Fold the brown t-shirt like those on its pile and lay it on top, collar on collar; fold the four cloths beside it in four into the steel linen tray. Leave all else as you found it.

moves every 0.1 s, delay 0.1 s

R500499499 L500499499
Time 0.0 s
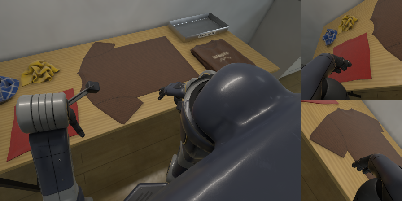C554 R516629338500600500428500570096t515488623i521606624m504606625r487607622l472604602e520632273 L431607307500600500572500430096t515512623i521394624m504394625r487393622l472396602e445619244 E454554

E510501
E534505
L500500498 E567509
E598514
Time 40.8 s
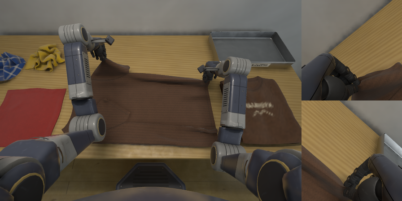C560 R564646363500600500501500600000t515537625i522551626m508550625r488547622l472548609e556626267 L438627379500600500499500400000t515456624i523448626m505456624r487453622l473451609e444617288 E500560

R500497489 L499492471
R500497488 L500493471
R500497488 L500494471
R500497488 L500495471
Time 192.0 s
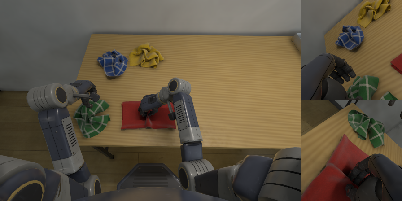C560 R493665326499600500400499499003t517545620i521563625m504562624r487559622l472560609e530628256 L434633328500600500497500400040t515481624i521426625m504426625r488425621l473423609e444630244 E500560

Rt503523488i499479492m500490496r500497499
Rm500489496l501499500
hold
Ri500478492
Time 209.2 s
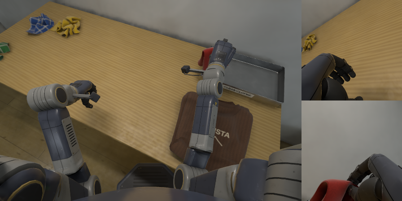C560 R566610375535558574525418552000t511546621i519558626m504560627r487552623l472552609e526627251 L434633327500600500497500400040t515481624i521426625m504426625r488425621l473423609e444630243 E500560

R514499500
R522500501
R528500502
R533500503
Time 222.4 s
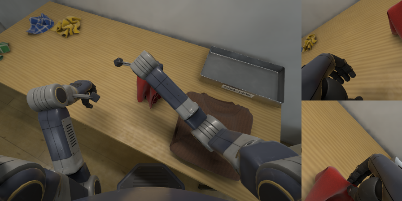C560 R493636357500600500524500597000t512545622i519558626m503558627r487550622l472552609e543618286 L434633327500600500497500400040t515481624i521426625m504426625r488425621l473423609e444630243 E500560

R501510499
R501512499
R501515498
R500517498
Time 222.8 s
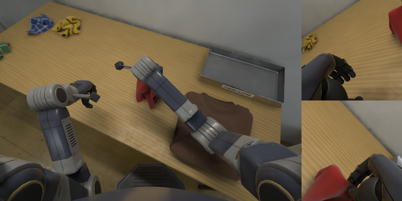C560 R493641357500600500524500597000t512545622i519558626m503558627r487550622l472552609e543619284 L434633327500600500497500400040t515481624i521426625m504426625r488425621l473423609e444630243 E500560

R501517499
R501517499
R501517499
R501518499
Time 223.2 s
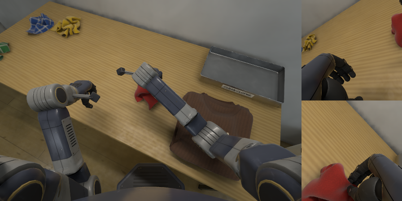C560 R493649357500600499524501597000t512545622i519558626m503558627r487550622l472552609e544621281 L434633327500600500497500400040t515481624i521426625m504426625r488425621l473423609e444630243 E500560

R500517499
R500517499
R500516499
R501514499
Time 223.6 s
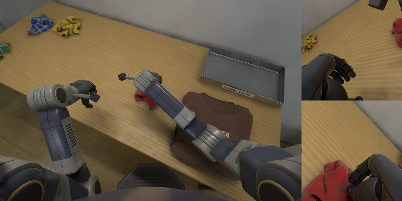C560 R493657357500600499524501597000t512545622i519558626m503558627r487550622l472552609e544622279 L434633327500600500497500400040t515481624i521426625m504426625r488425621l473423609e444630243 E500560

R500510499
R500508499
hold
hold
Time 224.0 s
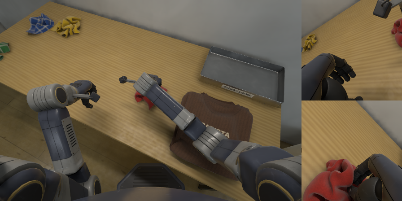C560 R493660357500600500524500597000t512545622i519558626m503558627r487550622l472552609e544623278 L434633327500600500497500400040t515481624i521426625m504426625r488425621l473423609e444630244 E500560

R500502498
hold
R500500498t508530483
R500493498t506518491i501486494m501493495r500506500l499506501
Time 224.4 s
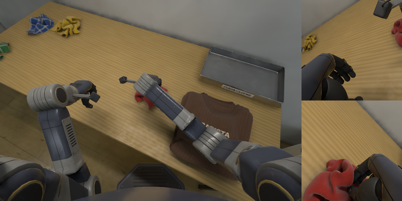C560 R493660357500600500524500597000t512545622i519558626m503558627r487550622l472552609e544623278 L434633327500600500497500400040t515481624i521426625m504426625r488425621l473423609e444630244 E500560

R501485498t504494501i502503499m501506498r500517501l499513501
R502481498t503476503i502515500m501512499r500521500l501518501e503497505
R505481497t503473503i501517500m501514499r501515500l501516500
R509481494t501477502m500512500r500509499
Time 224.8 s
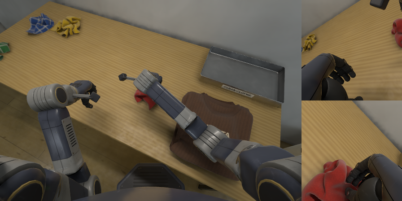C560 R494653356500600500524500597027t515527624i521570626m504569625r487570622l472569610e545622279 L434633327500600500497500400040t515481624i521426625m504426625r488425621l473423609e444630243 E500560

R511482492t500491500i500505500m500506500r500505499l500508499
R513483491t500499500m500501500
R514485491r500502500
R514487491
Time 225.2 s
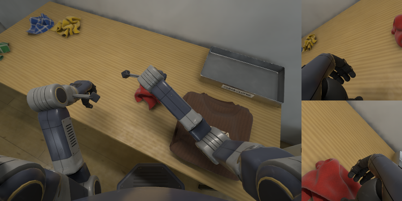C560 R499646353500600500524500597041t515519624i521575626m504575625r487575621l472577609e547623277 L434633327500600500497500400040t515481624i521426625m504426625r488425621l473423609e444630243 E500560

R514488491
R514489491
R514491491500499500500
R514491491
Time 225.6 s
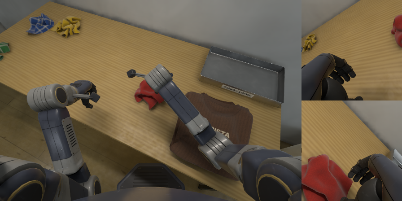C560 R505641349500600500523500597040t515519625i521575626m504574625r487575622l472577609e549625273 L434633327500600500497500400040t515481624i521426625m504426625r488425621l473423609e444630243 E500560

R514491491
R514491491500499500500
R515492490
R515492489
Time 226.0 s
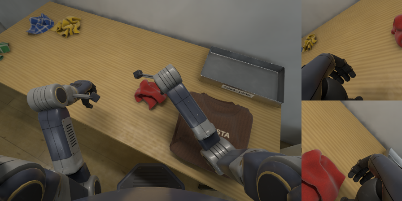C560 R511638345499600500522501598040t515519625i521575626m504574625r487575622l472577609e551626269 L434633327500600500497500400040t515481624i521426625m504426625r488425621l473423609e444630243 E500560

R516492490500499499500
R516493490
R516493489500499500500
R517494489
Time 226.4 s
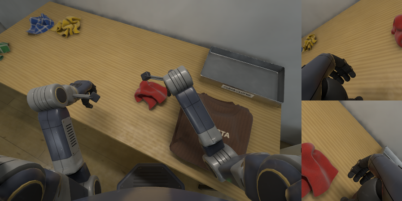C560 R518635341500600500521500598040t515519625i521575626m504574625r487575622l472577609e552628264 L434633327500600500497500400040t515481624i521426625m504426625r488425621l473423609e444630243 E500560

R517494489
R517495489500499500500
R518496488
R519496488
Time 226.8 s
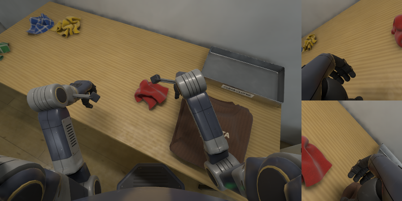C560 R526633337500600500520500598040t515519625i521575626m504574625r487575622l472577609e552629257 L434633327500600500497500400040t515481624i521426625m504426625r488425621l473423609e444630243 E500560

R519497488
R519498488500499500500
R518498488
R511499492
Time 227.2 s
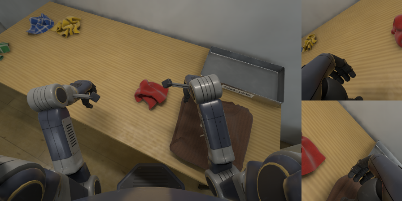C560 R534632332499600500519500598040t515519625i521575626m504574625r487575622l472577609e551630250 L434633327500600500497500400040t515481624i521426625m504426625r488425621l473423609e444630244 E500560

hold
hold
hold
hold
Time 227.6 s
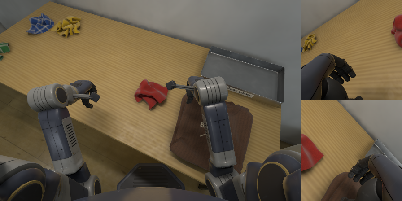C560 R535632331500600500519500598040t515519625i521575626m504574625r487575622l472577609e551630249 L434633327500600500497500400040t515481624i521426625m504426625r488425621l473423609e444630243 E500560

hold
hold
R500500499
hold
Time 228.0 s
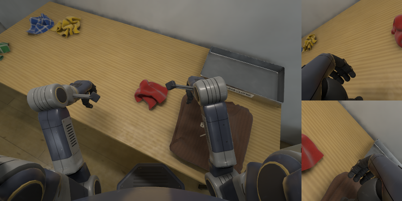C560 R535632331500600500519500598040t515519625i521575626m504574625r487575622l472577609e551630249 L434633327500600500497500400040t515481624i521426625m504426625r488425621l473423609e444630244 E500560

hold
hold
B500502498
B501510492
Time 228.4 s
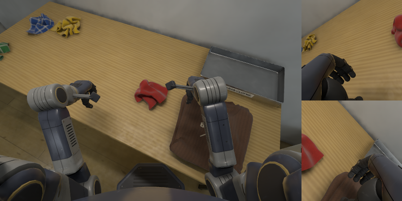C560 R535632331500600500519500598040t515519625i521575626m504574625r487575622l472577609e551630249 L433633327500600500497500400040t515481624i521426625m504426625r488425621l473423609e444630243 E500560

B503521484
B504532476
B505541468
B506549462
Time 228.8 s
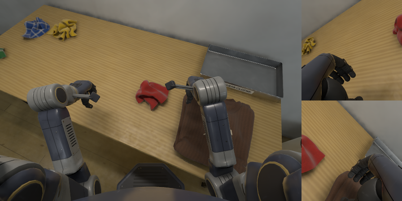C560 R534632331499600500519500598040t515519625i521575626m504574625r487575622l472577609e550630249 L433633328500600500497500400040t515481624i521426625m504426625r488425621l473423609e443630244 E500560

B508555457
B509560452
B510563450
B509564449
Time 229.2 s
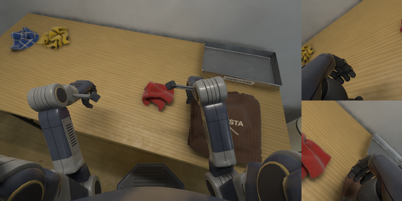C560 R535632331499600500519500598040t515519625i521575626m504574625r487575622l472577609e551630250 L433633328500600500497500400040t515481624i521426625m504426625r488425621l473423609e443630244 E500560

B509563450
B509561452
B508556456
B507550460
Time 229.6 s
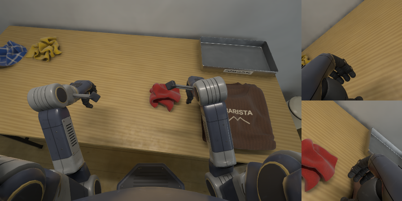C560 R535632331500600500519500598040t515519625i521575626m504574625r487575622l472577609e552630249 L434633328500600500497500400040t515481624i521426625m504426625r488425621l473423609e445630244 E500560

B506542466
B504533474
B503523482
B501512490
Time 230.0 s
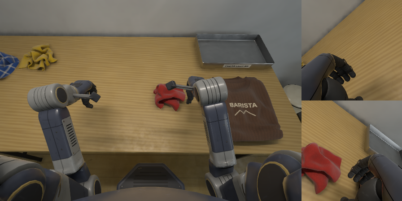C560 R535632331500600500519500598040t515519625i521575626m504574625r487575622l472577609e552630249 L434633327500600500497500400040t515481624i521426625m504426625r488425621l473423609e445630243 E500560

hold
hold
hold
hold
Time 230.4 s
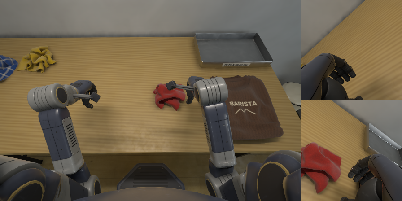C560 R535632331499600500519500598040t515519625i521575626m504574625r487575622l472577609e550630249 L433633327500600500497500400040t515481624i521426625m504426625r488425621l473423609e443630244 E500560

hold
hold
hold
hold
